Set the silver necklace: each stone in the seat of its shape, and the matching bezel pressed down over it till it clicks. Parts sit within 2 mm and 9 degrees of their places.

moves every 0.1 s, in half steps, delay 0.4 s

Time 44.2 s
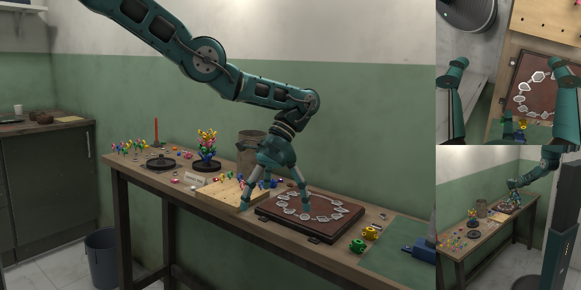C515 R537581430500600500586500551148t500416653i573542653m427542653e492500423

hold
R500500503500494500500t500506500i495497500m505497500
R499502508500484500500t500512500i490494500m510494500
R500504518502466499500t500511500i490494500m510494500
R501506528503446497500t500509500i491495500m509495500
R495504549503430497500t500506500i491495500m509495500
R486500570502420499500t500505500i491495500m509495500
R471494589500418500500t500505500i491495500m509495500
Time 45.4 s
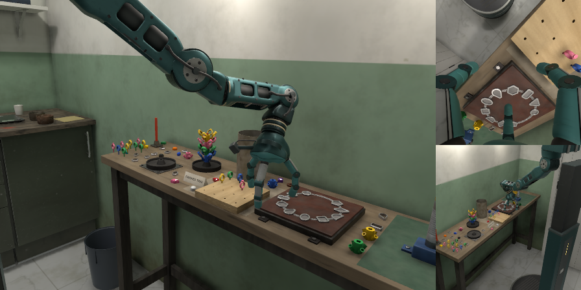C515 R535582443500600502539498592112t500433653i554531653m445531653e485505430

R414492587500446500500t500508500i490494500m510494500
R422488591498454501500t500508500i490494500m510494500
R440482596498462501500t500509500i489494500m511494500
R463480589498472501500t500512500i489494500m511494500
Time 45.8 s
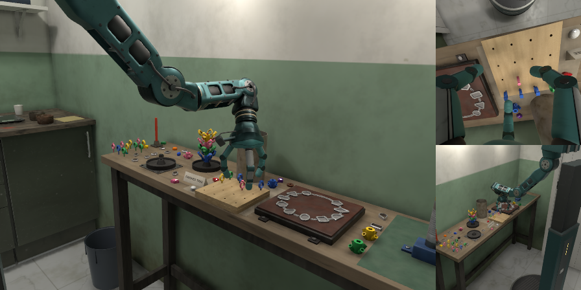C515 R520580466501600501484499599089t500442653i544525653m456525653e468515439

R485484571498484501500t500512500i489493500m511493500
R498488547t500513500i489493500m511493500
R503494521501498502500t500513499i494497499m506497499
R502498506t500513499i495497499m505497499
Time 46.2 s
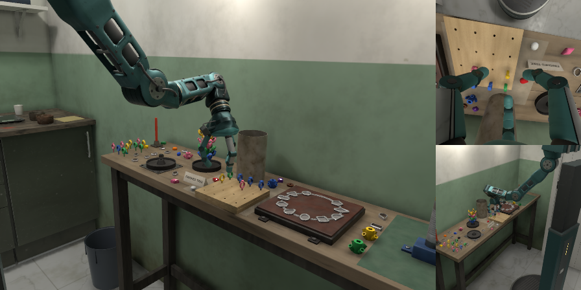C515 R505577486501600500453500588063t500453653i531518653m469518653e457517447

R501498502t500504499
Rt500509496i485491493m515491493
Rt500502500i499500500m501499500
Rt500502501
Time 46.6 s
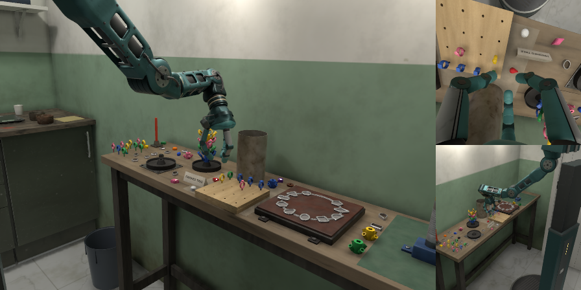C515 R504575494500600499449501586035t500470653i520512653m479512653e458511455

Rt500500502
Ri499500500m501500500
Rt500514494i482490490m518490490
Rt500502501i501501501m499501501
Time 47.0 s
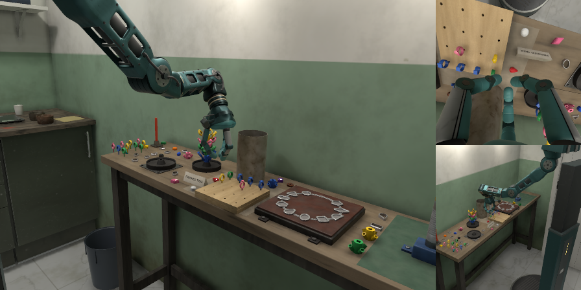C515 R504574494500600500449500586019t500477651i513508650m487508650e459510455

Rt500499501
Rt500494503i510506505
hold
Rm498501500
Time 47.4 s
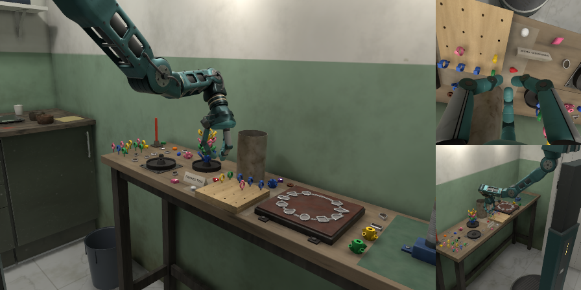C515 R504574494500600500449500586007t500484649i509505648m492505648e459510455

hold
hold
hold
hold
hold
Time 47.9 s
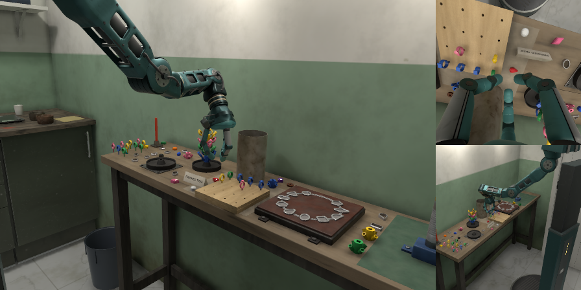C515 R504574494500600500449500586025t500479652i518510652m482511652e459510455

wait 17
Rt500499500i501501500
Rt500489503i510506503m491505503
Rt500468506i528516506m472516506
Rt500451503i544525503m456526503
Rt500452497i544526497m455526497
Rt500467494i530517494
Rt500483495
Rt500493498
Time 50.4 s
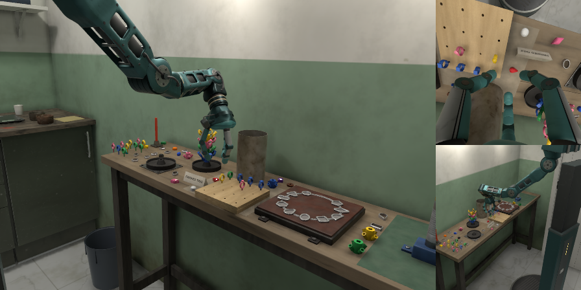C515 R504574494500600500449500586065t500458658i535520658m465520658e459510455

hold
Rt500501500
R496500498500498500500t500509500i498499499m502499499
R480500496500490500500t500514500i493496499m507496499
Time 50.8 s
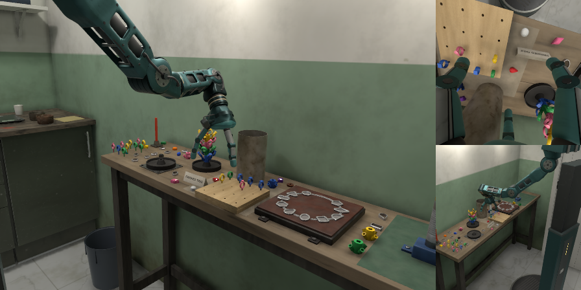C515 R504574494500600500449500586148t500416653i571541653m428541653e459510455

R458498491500480500500t500512500i490494500m510494500
R424496489502462499500t500509500i490494500m510494500
R394494491502448499500t500505500i490494500m510494500
R374492500500442500500t500504500i490494500m510494500
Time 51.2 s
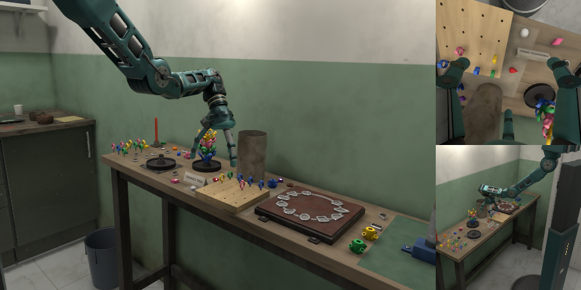C515 R504574494500600500447500585145t500420653i571541653m429541653e458511455

R367490514497440500500t500504500i490494500m510494500
R367488527497440500500t500506500i490494500m510494500
R370488535497442503500t500507500i490494500m510494500
R371488540498444504500t500508500i490494500m510494500
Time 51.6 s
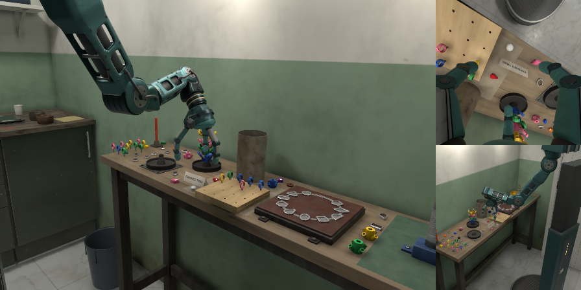C515 R485573492501600501424500565118t500432653i558533653m442533653e446522446

R372486541500442503500t500508500i490494498m510494498
R371486543500440503500t500509500i490494493m510494493
R372488544500440503500t500509500i490494489m510494489
R372490544501438502500t500509500i489494487m511494487
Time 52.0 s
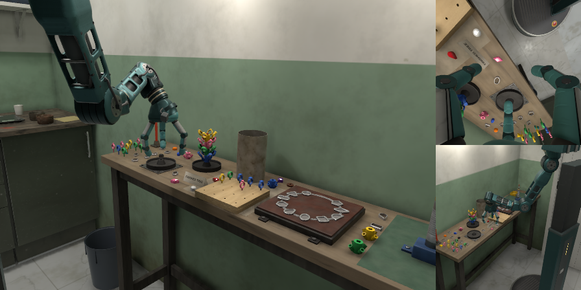C515 R456571499501600499403501525094t500439653i546526652m454526653e431528440

R373492546501436502500t500512493i490494490m510494490
R373492546503436503500t500512489i491495495m509495495
R373492546503436503500t500511486i492495498m508495498
R372492547501436502500t500512490i495497500
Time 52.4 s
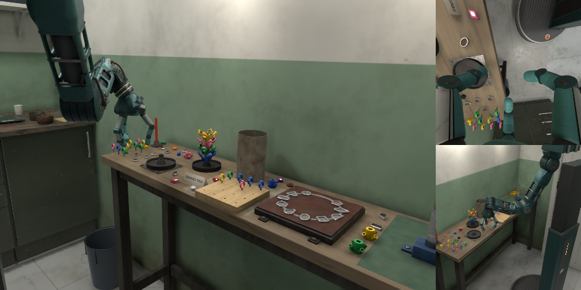C515 R428568508501600498402500480066t500450653i532519644m468519644e421527442

R373492546501438502500t500509495i496498500m504498500
R382492543501440502500t500507498
R396492539501446502500t500505499
R424494528500462503500t500505500
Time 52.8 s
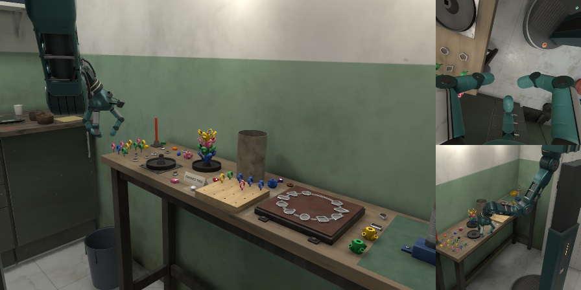C515 R400566518501600499423500436039t500466640i521512637m479512637e410524446

R455496518501478504500t500503499i499499499m501499499
R481498508503490503500t500505498i495497497m505497497
Rt500502500i499500500m501500500
R503500500500500500500t500503499i495497498m505497498
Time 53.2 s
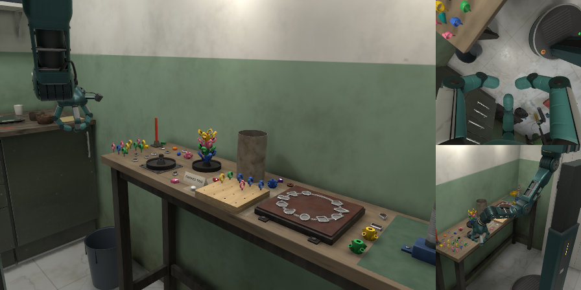C515 R375565526501600499457500410029t500475636i519511637m481511637e399516453

Rt500500501i502501501m498501501
hold
Rt500499501
R500490500i502501501m498501501e500490500
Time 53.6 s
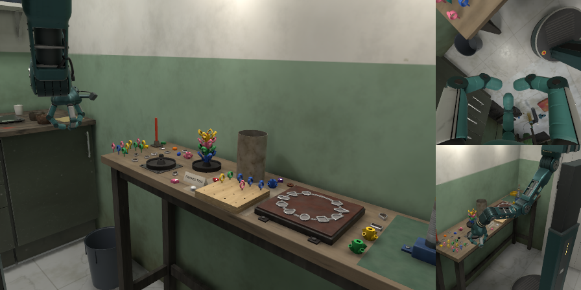C515 R371564528500600500464500407022t500479636i516509635m484509636e397514454

R502474499e500476500
R500468500e500466500
R500476500e500472500
hold
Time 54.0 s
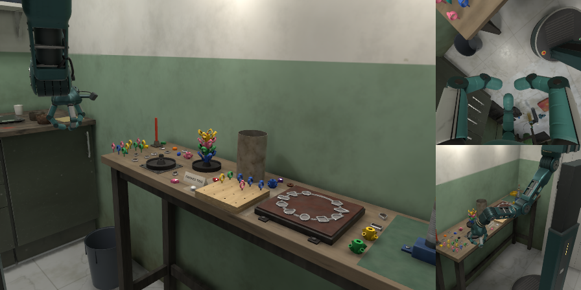C515 R371564528500600500463500407024t500479636i518510636m482510636e397514454

R500498500
hold
hold
hold
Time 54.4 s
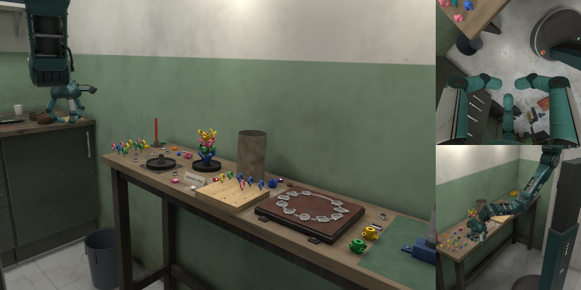C515 R371558528500600500463500407025t500479636i518510636m482510636e397508455

B504500497
B516500489
B531499477
R512502505 B544499467
B553498462
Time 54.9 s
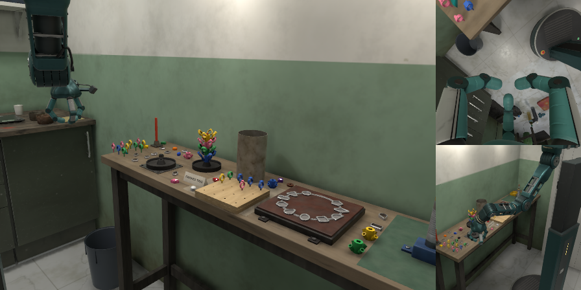C515 R371558528500600500463500407025t500479636i518510636m482510636e397508455

B557498459
B556498459
B550498464
B541499470
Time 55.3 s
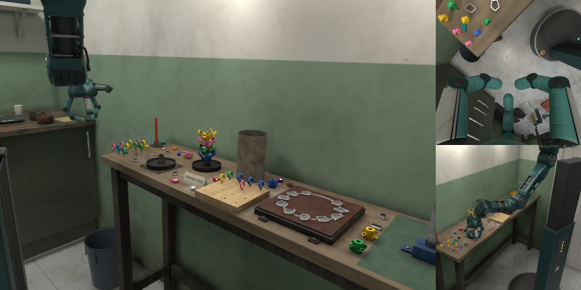C515 R388558536501600500458501409025t500479636i518510636m482511636e411508461

B528499480
B513500491
R491498498
hold
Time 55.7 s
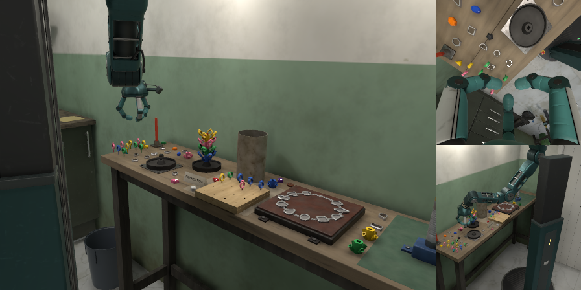C515 R430559549500600500447500415025t500479636i518510636m482511636e440508471

hold
hold
hold
hold
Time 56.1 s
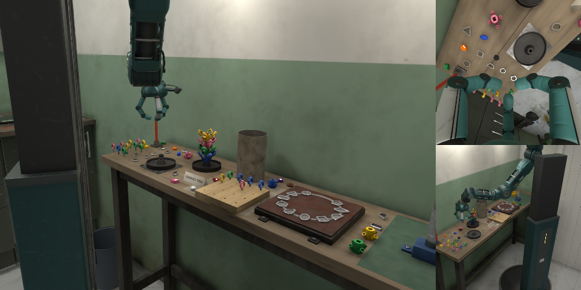C515 R442559551500600500444500417025t500479636i518510636m482511636e450508474

E502487
E504465
E507444
E507441
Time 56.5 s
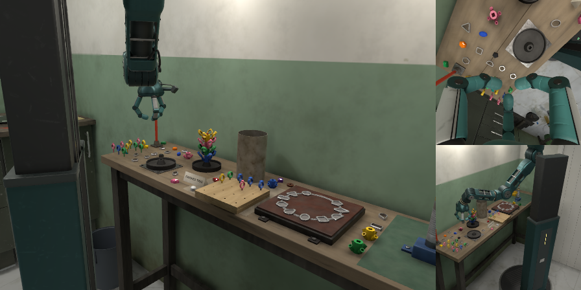C515 R440558551500600500444500417025t500479636i518510636m482511636e449508474

E505458
hold
hold
hold
